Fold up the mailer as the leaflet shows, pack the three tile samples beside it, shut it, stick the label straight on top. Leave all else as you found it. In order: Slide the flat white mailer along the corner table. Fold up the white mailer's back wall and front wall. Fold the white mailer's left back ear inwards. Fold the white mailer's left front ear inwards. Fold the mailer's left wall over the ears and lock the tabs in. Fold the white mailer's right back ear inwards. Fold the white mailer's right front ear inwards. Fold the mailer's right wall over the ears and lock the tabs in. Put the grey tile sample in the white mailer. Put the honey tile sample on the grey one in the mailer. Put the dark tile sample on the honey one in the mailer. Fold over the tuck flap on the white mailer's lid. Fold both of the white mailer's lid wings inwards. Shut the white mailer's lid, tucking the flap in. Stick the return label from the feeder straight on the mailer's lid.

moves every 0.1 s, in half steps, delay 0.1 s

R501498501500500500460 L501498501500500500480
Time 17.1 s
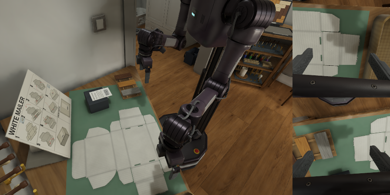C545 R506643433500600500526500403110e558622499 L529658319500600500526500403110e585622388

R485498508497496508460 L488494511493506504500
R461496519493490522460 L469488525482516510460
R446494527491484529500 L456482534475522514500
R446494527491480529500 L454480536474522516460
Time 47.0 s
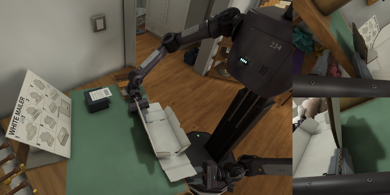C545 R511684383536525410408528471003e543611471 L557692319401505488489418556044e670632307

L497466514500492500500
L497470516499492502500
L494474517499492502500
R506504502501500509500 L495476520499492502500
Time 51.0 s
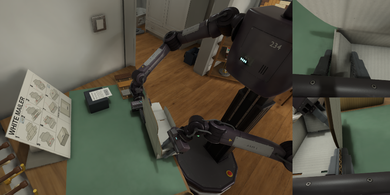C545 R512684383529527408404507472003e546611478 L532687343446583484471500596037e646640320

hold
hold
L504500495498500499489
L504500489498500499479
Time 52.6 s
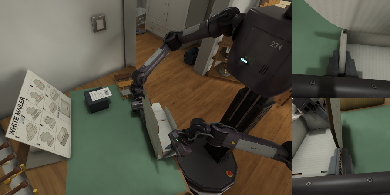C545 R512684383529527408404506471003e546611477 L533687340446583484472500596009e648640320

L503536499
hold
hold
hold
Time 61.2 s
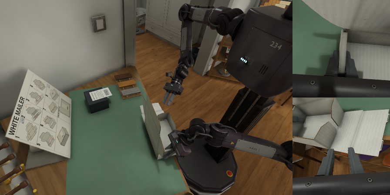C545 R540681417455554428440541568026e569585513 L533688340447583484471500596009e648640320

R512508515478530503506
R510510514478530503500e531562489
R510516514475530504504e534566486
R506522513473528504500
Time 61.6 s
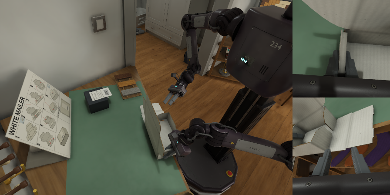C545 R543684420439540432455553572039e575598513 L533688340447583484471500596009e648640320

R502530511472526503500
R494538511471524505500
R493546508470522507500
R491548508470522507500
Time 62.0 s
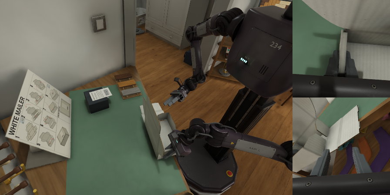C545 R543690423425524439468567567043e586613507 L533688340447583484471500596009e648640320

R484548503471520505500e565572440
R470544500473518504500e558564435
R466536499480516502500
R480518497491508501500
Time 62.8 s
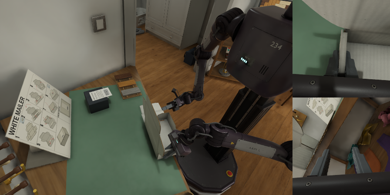C545 R536703424414505450475582552043e600633490 L533688340447583484471500596009e648640320

hold
R503498499
hold
R502498501
R502498501
hold
R489498496
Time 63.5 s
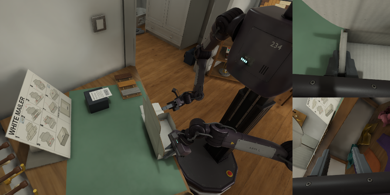C545 R536703424414505450475582552043e600632490 L533688340447583484471500596009e648640320

R454498486
R437498481
R461500489
R492500497
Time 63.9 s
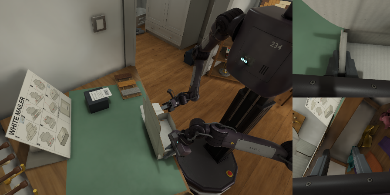C545 R526703421414505450475582552043e597633489 L533688340447583484471500596009e648640320

hold
hold
R502478501500504500500
R502456501500506500500
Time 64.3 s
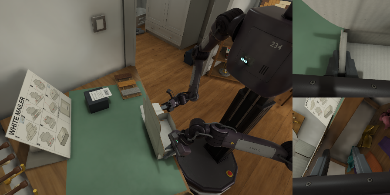C545 R526703421413506450475582552043e596633489 L533688340447583484471500596009e648640320

R503454499499508502500
R503460497499508502500
R503462492499508502500
R503462491499508502500
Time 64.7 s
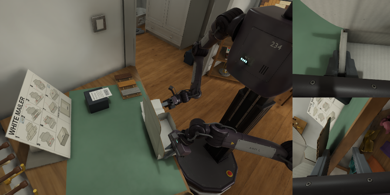C545 R527693421411505455478582553043e596630493 L533688340447583485471499596009e648640320

R505466487500508500500 L500502500497500501500
R505466485500508500500
R506470483499508502500e520504496
R506472483499508502500e524508491
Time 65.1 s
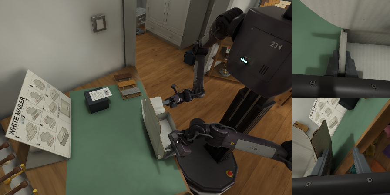C545 R527686418408505461481582554043e596629495 L533688340447583484470499596009e648640320

R508476482499508502500e518508489
R507476479499508502500e521510488
R508478477500508500500e529512484
R506480477500508500500
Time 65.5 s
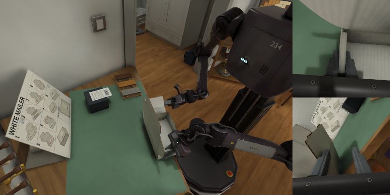C545 R528681414406504467484582555043e601631493 L533688340447583484470499595009e648640320

R503484473499508502500
R500484470499508502500
R497482465
R495478460 L501500503
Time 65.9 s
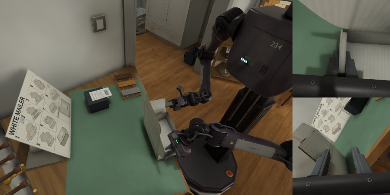C545 R529677408404503472487582556043e605634488 L533688340448584483469499595009e647640320

R486478459
R482482460
R480490459 L502502505497508503504
R484498459504500499500 L502502507497508503500
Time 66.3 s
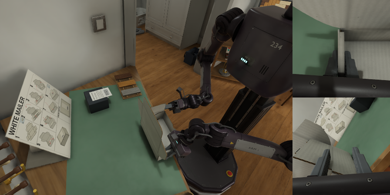C545 R526673400404503473487582556042e604636483 L533688339448584483468499595011e647640320

R495506458516498497500
R506512458525496494497
R509514461532494494500
R510516465538492494497
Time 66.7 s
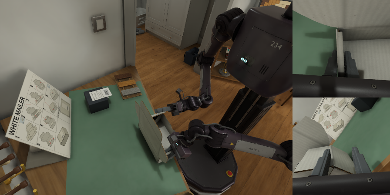C545 R524674396404507474488574566041e603638479 L533689336450584481466501594012e647640320

R503514480541496493500
R503514492540494488493
R502512494538492488500
R500512494536492487500
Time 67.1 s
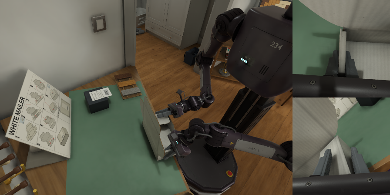C545 R525677391406521472487554583037e601639479 L533688339448584483469500595010e647640320

R500514494537492485500
R500514494536490483500
R501516496534490482500
R499516496534488482500
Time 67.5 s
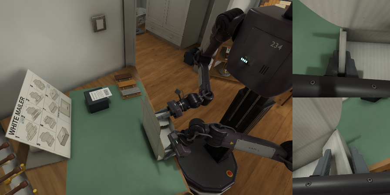C545 R525678390410535474486535593037e599638480 L533688339448584483469500595010e647640320

R496514494532488479500
R493514496531488477500
R489514494529486476500
R485516493529486476500
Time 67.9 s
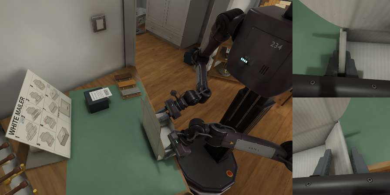C545 R524681389419554476481515597037e595638479 L533688339448584483469500595010e647640320

R484518492525488475500e451496490
R482520492520490471500e440490496
R480522491518494466500e463496492
R482522496513498467500e499510478
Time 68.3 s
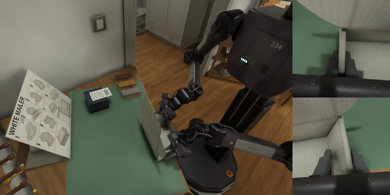C545 R520685387436574481472501596037e586637479 L533688339448584482468501595010e647640319

R490514499508500477500e512512479
Re506506489
hold
hold
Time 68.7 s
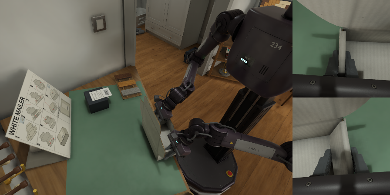C545 R519687386447583484472500596037e586638476 L533688339448583482469501595010e647640319

R498500506502502501490
R496500511502502501490
R495500515500502500479
R497500516500502500473
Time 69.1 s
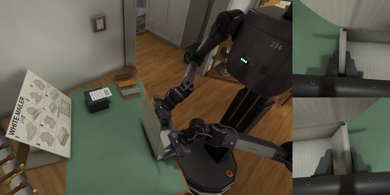C545 R518687388447583484472500596029e586638476 L533688340447583483470500595010e647640319

R498502512
R500506506
R499502502
R499504502502502501500
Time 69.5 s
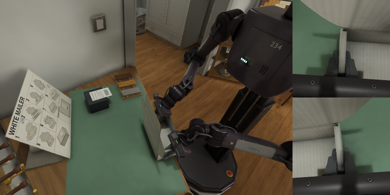C545 R518687389447583483472501596010e589638477 L533688339447583483470500595009e647640320

R499508502502502501497
R499514502
R499520502
R499528502
R499532502
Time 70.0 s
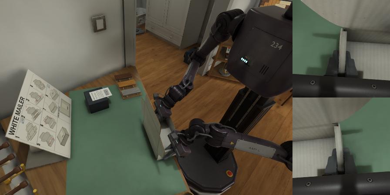C545 R518687389447583483471501596009e589638478 L533688339448584483470500595009e647640320

R499536502502504501504
Re499504491
hold
hold
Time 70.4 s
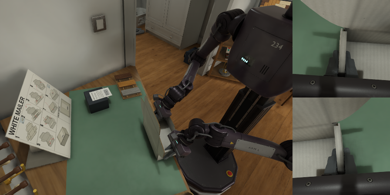C545 R517688389446583483471501596010e590639477 L533689339448584483469500595009e647640320

hold
hold
hold
R501530503502504501512
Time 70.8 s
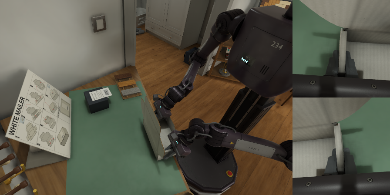C545 R517688389447583483471501596010e590639476 L533689339448584483469500595009e647640320

hold
hold
hold
R499496502
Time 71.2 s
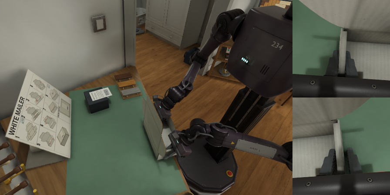C545 R518689390449585484471500596022e591639475 L533688339446582483469500595009e647639319

R505456504
R510418508499502508504
R516404514503498510500
R506422521508492513514 L492500504
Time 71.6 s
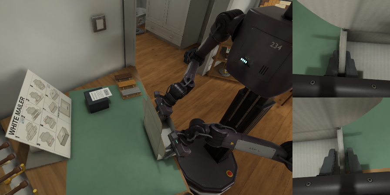C545 R519680390447584485472500596022e587637479 L533688340447584484471500596009e648640320

R485452526515486518500 L472500507
R473474531520484522510 L457500509499498502500
R468480531521482524500 L453500507
R468482533521480524510 L453500507499498502500
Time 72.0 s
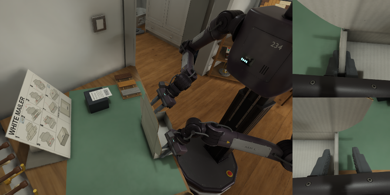C545 R517668396438578488464486592045e572626489 L528688341447583484471500596009e643640321

R471484535520480522500e450436523 L455500508
R474488540518480521509 L456500506499498502500
R476494547518478521500 L456500506
R476506557514476520507 L466498505
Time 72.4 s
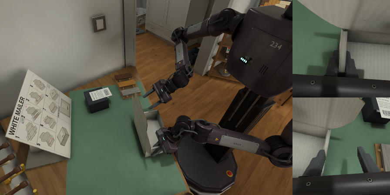C545 R510665404427568489455465582064e559610495 L518688343448584483470500595009e633639325

R481520569509472516500 L484498503
R490536579505472510500
R498546582499474502500
R498550580494482492500
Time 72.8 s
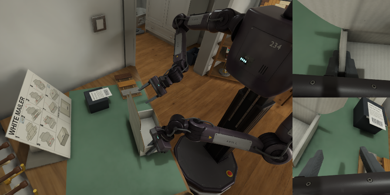C545 R505669419423560479445453569071e561594506 L513688344448583483470500595009e628638326

R491544577489492482500
R481532568489504475500
R476518551491512471500 L503500499
R473504535493518470500
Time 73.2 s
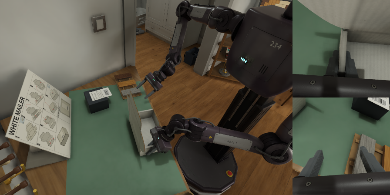C545 R502679436432566470436464568071e564580512 L513688343447583483469500595009e628638326

R472496526495522471500
R474494521497524472500
R475492517497524472500
R473490516496524473500
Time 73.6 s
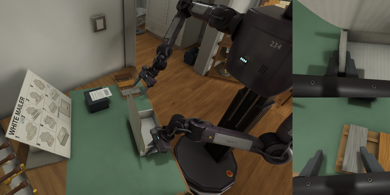C545 R496679442443579476441482579071e564575512 L513688343447583483469500595009e629638326

R476490515496524473500
R476490515497524472500 L503500499499500502500
R476490515497524472500
R483492511499518478500
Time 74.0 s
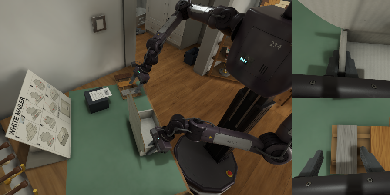C545 R490677446457589483454495589071e561579510 L513688343447583483469500595009e629638326

R494496504
R502498501
R504498501500500500500
hold
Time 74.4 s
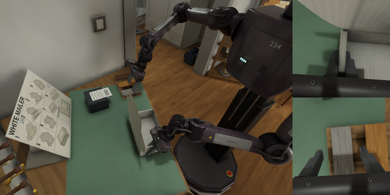C545 R487677448465592485461500592071e559581508 L513688343448583483469500595009e629638326

hold
R504522501
R504546501
R504554499
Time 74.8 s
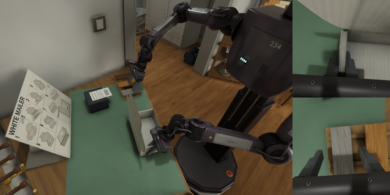C545 R487678448465592485461500592071e559582508 L513688343447583483469500595009e629638326

R502548501
R504530501
hold
hold
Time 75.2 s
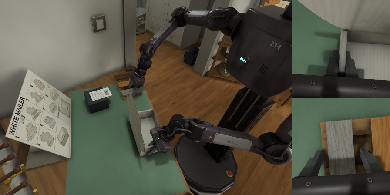C545 R487688448465592485461500592071e558587506 L513688343448584483469500595009e629638326

R503496499500500500470
hold
hold
hold
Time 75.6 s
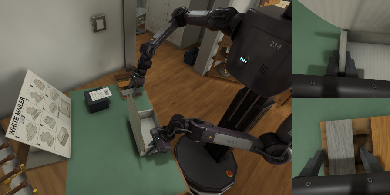C545 R487689448465592485461500592071e558587506 L513688343448583483469500595009e629638326

hold
hold
R503492499
R503460499
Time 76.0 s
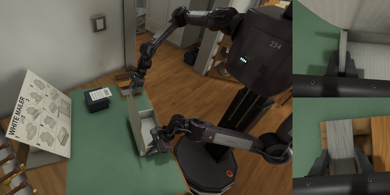C545 R487689448465592485461500592049e558587506 L513688343448583483469500595009e629638326

R501432498
R502446501
hold
hold
